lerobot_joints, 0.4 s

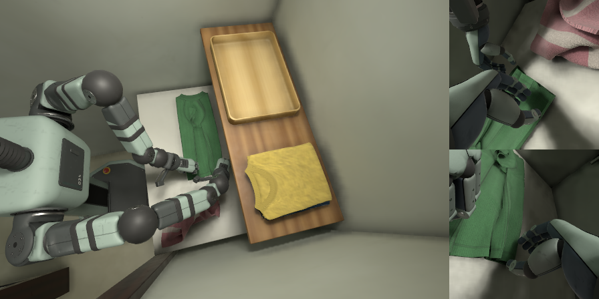R joints 113 1 18 65 -18 -29 -50, 611 -19 45, -1 0 -100, 42 91 -1, 31, tips 13 18 104, 18 61 105, 3 61 105, -10 62 102. L joints 132 -13 40 111 36 12 20, 477 -14 47, -1 1 -100, -99 11 1, 26, tips 13 -20 104, 17 -59 105, 4 -59 105, -10 -59 102. Torso joints 622. Base. Camera 512 -224 965, 14 30 -94, 98 -14 10
{"right_j1.pos": 112.7, "right_j2.pos": 0.5, "right_j3.pos": 17.6, "right_j4.pos": 65.4, "right_j5.pos": -17.5, "right_j6.pos": -28.5, "right_j7.pos": -49.8, "right_grip.pos": 38, "right_thumb_x.pos": 12.8, "right_thumb_y.pos": 17.7, "right_thumb_z.pos": 104.1, "right_index_x.pos": 17.7, "right_index_y.pos": 61.4, "right_index_z.pos": 105.2, "right_middle_x.pos": 3.2, "right_middle_y.pos": 61.4, "right_middle_z.pos": 105.4, "right_ring_x.pos": -10.4, "right_ring_y.pos": 61.9, "right_ring_z.pos": 102.5, "left_j1.pos": 132.2, "left_j2.pos": -12.5, "left_j3.pos": 39.8, "left_j4.pos": 110.6, "left_j5.pos": 36.2, "left_j6.pos": 12.2, "left_j7.pos": 19.8, "left_grip.pos": 32, "left_thumb_x.pos": 12.8, "left_thumb_y.pos": -20.0, "left_thumb_z.pos": 104.4, "left_index_x.pos": 17.3, "left_index_y.pos": -58.6, "left_index_z.pos": 105.4, "left_middle_x.pos": 3.9, "left_middle_y.pos": -58.7, "left_middle_z.pos": 105.3, "left_ring_x.pos": -10.5, "left_ring_y.pos": -59.0, "left_ring_z.pos": 102.2, "t1.pos": 621.6, "forward.pos": 0.0, "left.pos": 0.0, "turn_left.pos": 0.0}

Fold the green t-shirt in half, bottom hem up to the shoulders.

{"right_j1.pos": 111.7, "right_j2.pos": 0.6, "right_j3.pos": 17.5, "right_j4.pos": 64.2, "right_j5.pos": -18.3, "right_j6.pos": -29.0, "right_j7.pos": -50.7, "right_grip.pos": 39, "right_thumb_x.pos": 12.9, "right_thumb_y.pos": 17.6, "right_thumb_z.pos": 104.1, "right_index_x.pos": 17.3, "right_index_y.pos": 61.2, "right_index_z.pos": 104.7, "right_middle_x.pos": 3.2, "right_middle_y.pos": 61.4, "right_middle_z.pos": 105.4, "right_ring_x.pos": -10.4, "right_ring_y.pos": 62.0, "right_ring_z.pos": 102.5, "left_j1.pos": 129.3, "left_j2.pos": -12.5, "left_j3.pos": 41.7, "left_j4.pos": 108.0, "left_j5.pos": 38.6, "left_j6.pos": 12.4, "left_j7.pos": 18.4, "left_grip.pos": 32, "left_thumb_x.pos": 12.9, "left_thumb_y.pos": -19.9, "left_thumb_z.pos": 104.3, "left_index_x.pos": 17.4, "left_index_y.pos": -58.6, "left_index_z.pos": 105.4, "left_middle_x.pos": 3.8, "left_middle_y.pos": -58.6, "left_middle_z.pos": 105.3, "left_ring_x.pos": -10.5, "left_ring_y.pos": -59.0, "left_ring_z.pos": 102.2, "t1.pos": 621.0, "forward.pos": 0.0, "left.pos": 0.0, "turn_left.pos": 0.0}
